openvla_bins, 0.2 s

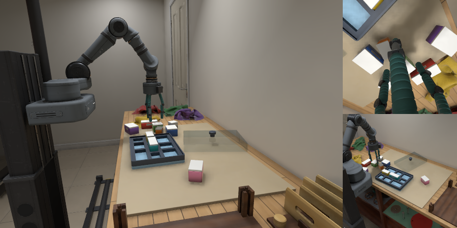R -101 19 1183, 3 97 22, -97 8 -23, 80. Base. Camera 396, -3 -97 -23

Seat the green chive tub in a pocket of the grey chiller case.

131 127 159 128 127 127 160 128 128 128
